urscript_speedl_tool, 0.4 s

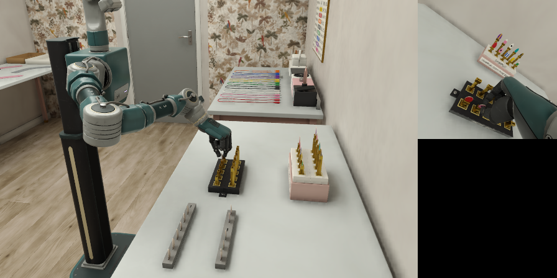R 36 506 1077, 9 100 2, 96 -8 -27, 0, tips 14 35 125, 16 55 126, 6 44 71, -10 40 63, -22 39 57. Base. Camera 579, -1 39 92, 100 2 0

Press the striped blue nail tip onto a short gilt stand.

speedl(in_tool([-0.193, -0.007, -0.039, 0.01, -0.02, 0.00]), a=5)
rq_move(240)
set_thumb([0.000, 0.000, 0.000])
set_index([0.000, 0.007, 0.000])
set_middle([0.000, 0.000, 0.005])
set_ring([0.000, 0.000, 0.005])
set_little([-0.001, 0.000, 0.003])
set_base([0.000, 0.000, 0.000])
